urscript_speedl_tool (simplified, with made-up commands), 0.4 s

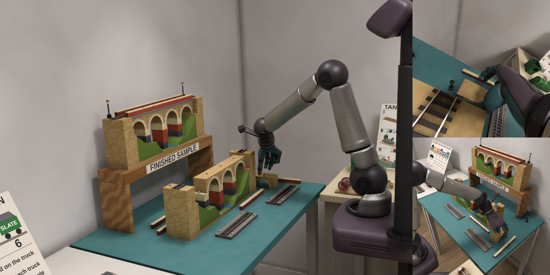R 199 567 1809, -18 98 11, 51 0 86, 64, tips 15 7 124, 24 86 126, 6 86 126, -10 41 66, -21 40 59. Camera 643, -1 23 97, 100 6 0

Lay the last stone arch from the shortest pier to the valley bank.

speedl(in_tool([-0.007, 0.000, 0.024, 0.00, 0.00, 0.00]), a=5)
rq_move(87)
set_thumb([0.000, 0.000, 0.000])
set_index([0.000, 0.000, 0.000])
set_middle([0.000, 0.000, 0.000])
set_ring([0.000, 0.000, 0.000])
set_little([0.000, 0.000, 0.000])
